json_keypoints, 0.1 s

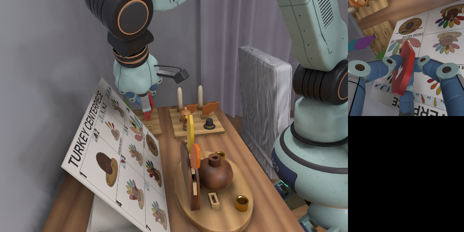R 454 55 259, -4 -54 -84, 77 52 -37, 3, tips 0 -13 146, 6 5 144, -6 5 144. Base. Camera 427 559 481, -7 -88 -47, -99 11 -6
{"arm": {"points": [458.9, 120.1, 359.8, 444.9, 49.3, 263.3, 462.6, 61.3, 254.7], "thumb": [0.0, -12.9, 145.9], "index": [5.8, 5.1, 144.0], "middle": [-6.1, 5.2, 143.7]}, "base": [0.0, 0.0, 0.000]}

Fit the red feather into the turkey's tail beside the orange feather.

{"arm": {"points": [452.4, 179.7, 344.5, 439.3, 103.8, 251.9, 456.3, 111.8, 245.1], "thumb": [0.0, -1.6, 140.4], "index": [-4.1, -3.0, 137.2], "middle": [3.8, -1.9, 136.8]}}
